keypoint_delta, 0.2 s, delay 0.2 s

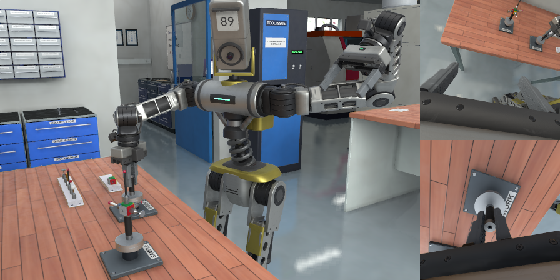R -251 385 1065, 0 100 0, 50 0 87, 17. L 329 86 906, -62 74 -27, -46 -6 89, 110. Base. Camera 486, 0 23 97, 100 1 0

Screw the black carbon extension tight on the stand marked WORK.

R501500500474500503524500496 L501500500 B500500500
